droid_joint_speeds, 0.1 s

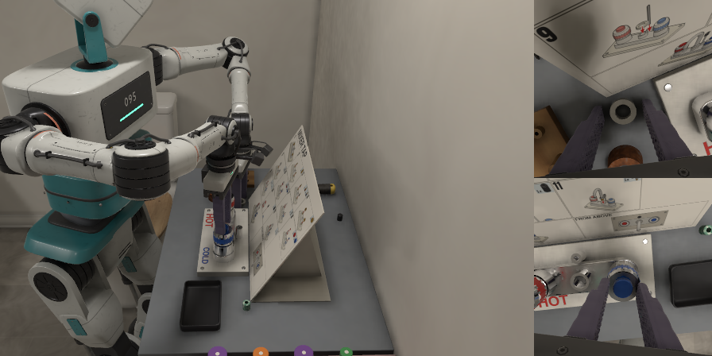R joints 98 14 -103 106 95 -78 86, 370 -4 123, 0 0 -100, 7 -100 0, 37. L joints 86 63 -115 128 -110 69 -106, 321 256 13, -1 0 -100, 8 -100 0, 53. Torso joints 381. Base. Camera 723 -858 840, -23 81 -53, 96 29 3

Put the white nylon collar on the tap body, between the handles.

[0.00, 0.00, 0.00, -0.01, 0.00, 0.00, -0.01, 0.71, 0.00, -0.01, 0.00, 0.00, 0.00, 0.00, 0.00, 0.76, 0.000, 0.000, 0.000, 0.00]
